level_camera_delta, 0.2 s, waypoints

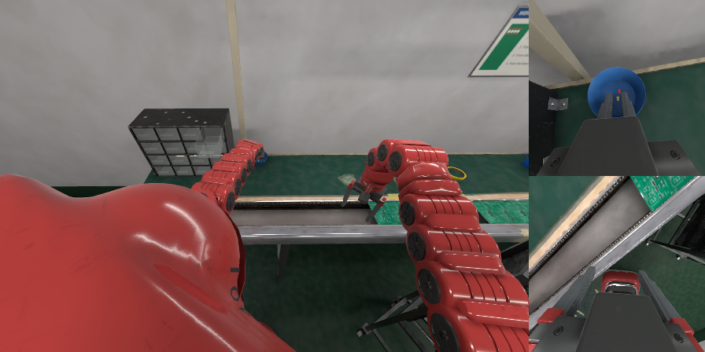R 321 565 380, 0 100 -1, 71 0 -70, 80. L -35 686 809, 6 76 64, 100 0 -9, 15. Camera 718, 0 72 70, 100 0 0

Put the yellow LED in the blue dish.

R501500499500500500500 L502445488498500500540
